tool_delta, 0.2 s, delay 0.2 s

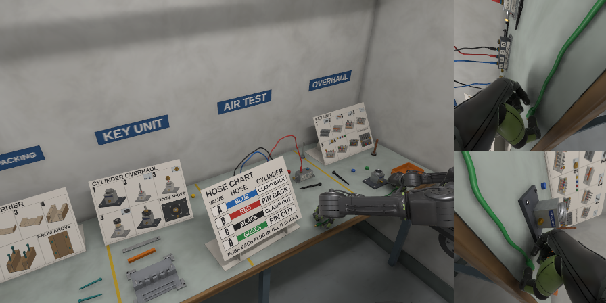R 866 1051 1259, 53 80 27, -45 0 89, 12, tips 17 28 106, 17 66 108, 6 44 74, -10 40 66, -22 39 59. L 380 1051 1018, -54 80 -27, 44 -1 -90, 12, tips 17 -28 106, 17 -66 108, 7 -43 74, -10 -41 66, -22 -39 60. Base. Camera 1055, -2 52 85, 100 5 0

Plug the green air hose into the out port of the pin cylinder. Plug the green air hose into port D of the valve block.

R498500508500500500501t500500500i500500500m500500500r500500499l500500500 L498501509500500500499t500500500i500500500m500500500r500500500l500500499 B500500500
